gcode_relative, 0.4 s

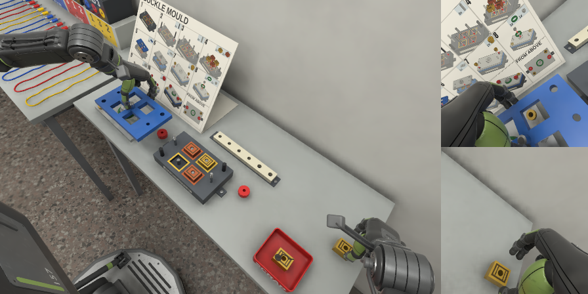R 552 -413 67, -1 0 -100, 100 -1 -1, 52, tips 15 14 124, 24 80 125, 7 80 125, -10 40 66, -21 39 59. L 474 263 116, -15 0 -99, -99 1 15, 65, tips 15 -7 125, 24 -87 125, 7 -87 125, -10 -43 56, -22 -42 51. Base. Camera 219 -259 649, 45 36 -82, 67 -74 4

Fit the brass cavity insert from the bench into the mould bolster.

T1 G91 G1 X0.8 Y-0.5 Z-0.8
T2 G91 G1 X0.0 Y0.0 Z0.0 A0.0 B0.0 C0.0 S50.2
